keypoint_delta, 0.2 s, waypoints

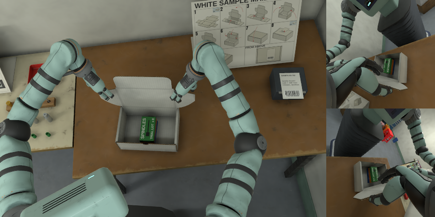R -10 958 508, 1 98 20, -84 12 -53, 44, tips 13 11 104, 18 67 105, 4 68 105. L -300 957 531, 1 98 20, -74 -12 66, 43, tips 13 -12 105, 18 -67 106, 3 -68 105. Base. Camera 1189, -8 90 43, 100 9 0

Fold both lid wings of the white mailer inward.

R500503501496501497504500502t500502500i500498500m500498500 L500503501503501496497500502t500497500i500502500m500502500 B500500500
